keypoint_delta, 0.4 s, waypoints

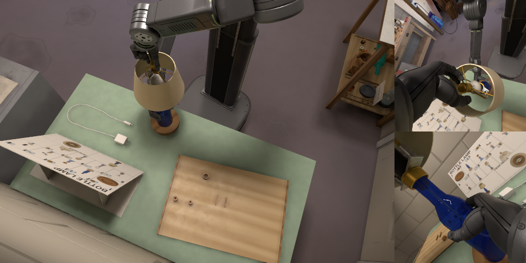R -108 996 503, 68 3 -73, -73 0 -68, 48, tips 13 6 104, 18 67 105, 3 67 105, -11 69 102, -24 72 91. L -116 698 515, 16 95 -28, 49 -32 -81, 37, tips 13 -14 105, 20 -64 105, 5 -64 106, -8 -33 55, -18 -32 50. Base. Camera 1126, 2 92 39, 100 -2 0

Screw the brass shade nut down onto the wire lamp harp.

R500500500489501490510501509t499517499i499491499m500494499r500498499l500496501 L483499476563500586504502516t499501500i500500500m500500500r500500500l500500500
